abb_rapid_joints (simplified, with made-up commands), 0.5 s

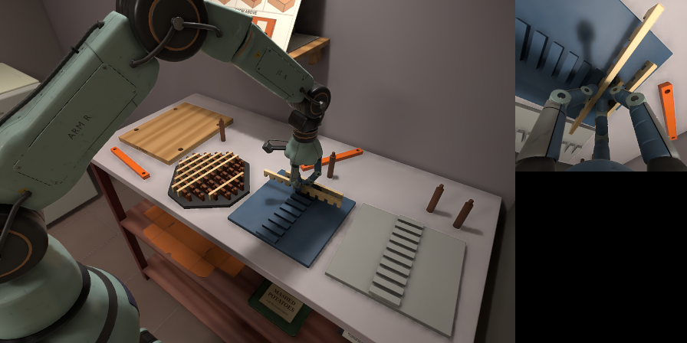R joints 18 41 83 3 49 -23, 541 -180 913, 1 1 -100, 100 5 1, 4, tips 0 -14 146, 5 6 145, -7 6 145. Torso joints 292. Camera -14 -469 1455, 61 48 -63, 60 -80 -3
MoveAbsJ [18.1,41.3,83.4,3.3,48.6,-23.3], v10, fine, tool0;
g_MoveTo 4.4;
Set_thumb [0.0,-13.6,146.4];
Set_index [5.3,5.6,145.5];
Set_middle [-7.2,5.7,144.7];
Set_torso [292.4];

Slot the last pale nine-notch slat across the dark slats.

MoveAbsJ [9.5,33.7,96.4,2.1,43.5,-44.5], v200, fine, tool0;
g_MoveTo 0.0;
Set_thumb [0.0,-4.2,142.3];
Set_index [-3.4,-2.3,139.1];
Set_middle [-0.5,0.5,140.7];
